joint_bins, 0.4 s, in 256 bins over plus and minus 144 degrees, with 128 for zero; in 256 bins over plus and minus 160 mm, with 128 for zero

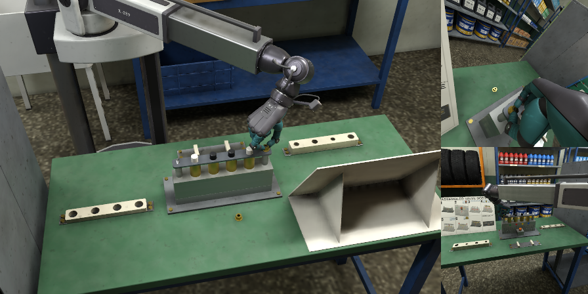R joints -45 87 270 -35 -100 111, 642 431 150, 2 1 -100, 38 -93 0, 0, tips 18 35 104, 19 60 104, 7 32 71, -8 28 65, -17 31 57. Torso joints 715. Base. Camera 1531 130 1014, -72 14 -68, 21 98 -1

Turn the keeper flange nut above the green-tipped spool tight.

128 128 106 126 135 118 0 127 121 132 127 135 132 128 128 129 128 128 129 128 128 128 128 128 128 128
